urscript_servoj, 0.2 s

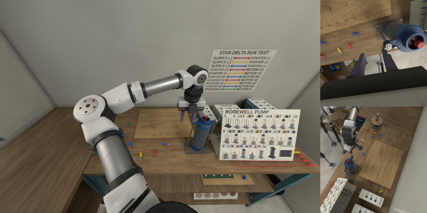R joints -57 107 73 112 68 98 -73, 664 -17 257, 1 0 -100, 25 -97 0, 42. Torso joints 637. Base. Camera 254 21 624, 78 19 -59, 24 -97 0
servoj([-1.0024, 1.8713, 1.2744, 1.9545, 1.1818, 1.7171, -1.2762])
rq_move(157)
set_torso([0.637])
set_base([0.000, 0.000, 0.0000])

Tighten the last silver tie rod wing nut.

servoj([-0.9623, 1.8731, 1.3076, 1.8729, 1.2097, 1.7258, -1.2279])
rq_move(158)
set_base([0.000, 0.000, -0.0001])
